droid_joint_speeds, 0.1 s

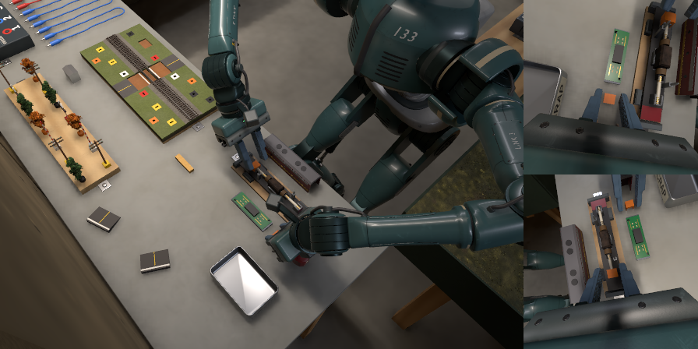R joints 119 12 -126 86 -29 47 -58, 469 54 61, -9 49 -87, 99 17 0, 31. L joints 110 53 -121 92 -53 56 -56, 510 213 16, 8 -49 -87, -99 -17 1, 31. Torso joints 297. Camera 745 473 789, -31 -44 -84, -85 53 4

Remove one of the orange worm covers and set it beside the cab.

[-0.08, 0.00, -0.03, 0.00, -0.04, -0.07, -0.02, 0.72, 0.20, 0.02, 0.10, 0.12, 0.03, 0.15, 0.20, 0.72, 0.000]
